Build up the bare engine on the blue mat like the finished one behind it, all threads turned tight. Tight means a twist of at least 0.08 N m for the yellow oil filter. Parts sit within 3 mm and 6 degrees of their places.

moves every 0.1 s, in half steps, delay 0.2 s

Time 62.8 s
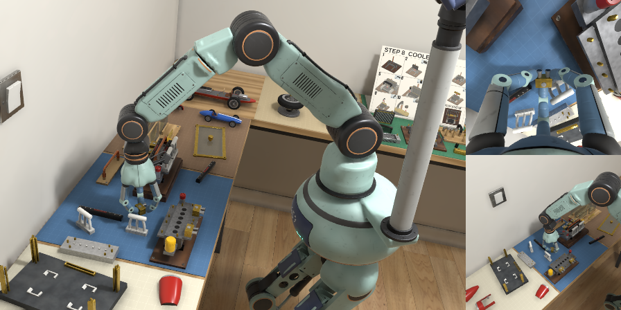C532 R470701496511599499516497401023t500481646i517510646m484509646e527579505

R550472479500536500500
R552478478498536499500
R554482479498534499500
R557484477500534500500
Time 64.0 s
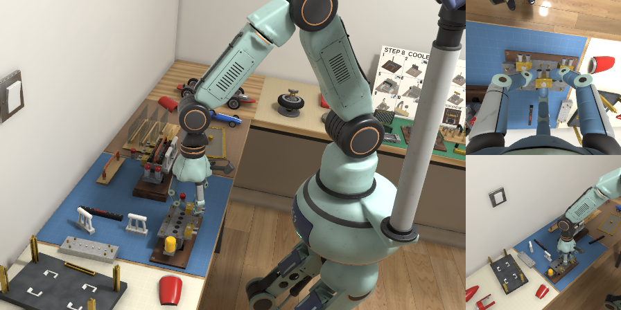C532 R503689482507599491441497419023t500481646i518510646m484509646e551558503

R504518499499504497500
R500512500
R500506500
hold
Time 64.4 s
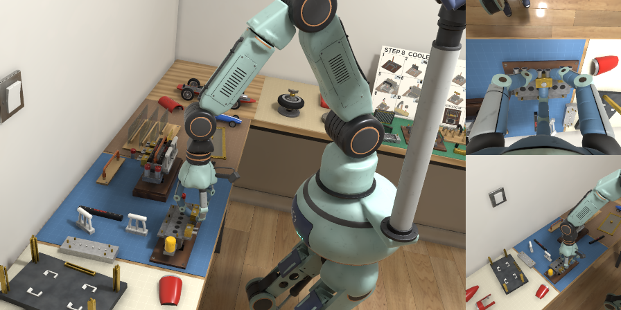C532 R505692481508599490437497423023t500481646i518510646m484510646e549559502

hold
hold
R498504499500502500500
R496510499
R496510499
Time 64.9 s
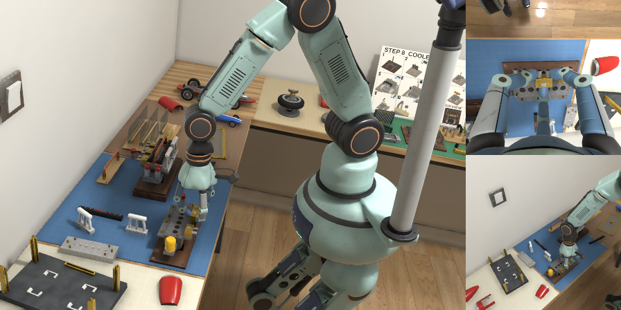C532 R505693481508599490436497423023t500481646i518510646m484510646e549560502

R498510499
R500508500
R502508501
R500508500i487492493m510493495
